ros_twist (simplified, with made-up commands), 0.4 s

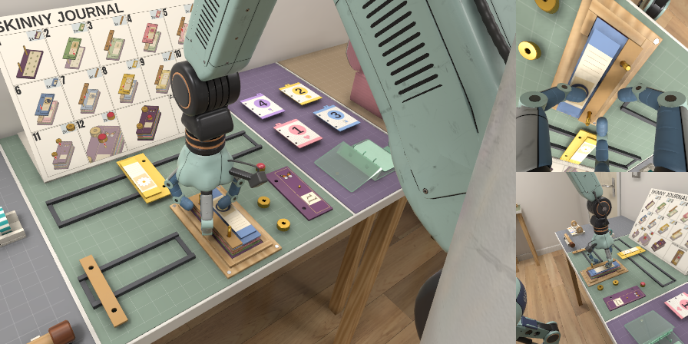R 421 -1 35, 0 0 -100, -1 100 0, 50, tips 0 -33 134, 29 16 135, -29 17 135. Base. Camera -40 278 582, 59 -50 -64, -59 -80 7

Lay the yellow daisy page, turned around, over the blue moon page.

twist: {linear: {x: 0.034, y: 0.004, z: 0.127}, angular: {x: -0.01, y: 0.00, z: -0.65}}
gripper: {position: 0.091}
thumb: {thumb_x: 0.000, thumb_y: -0.045, thumb_z: 0.023}
index: {index_x: 0.039, index_y: 0.024, index_z: 0.022}
middle: {middle_x: -0.039, middle_y: 0.022, middle_z: 0.022}
cmd_vel: {linear: {x: 0.000, y: 0.000}, angular: {z: 0.000}}
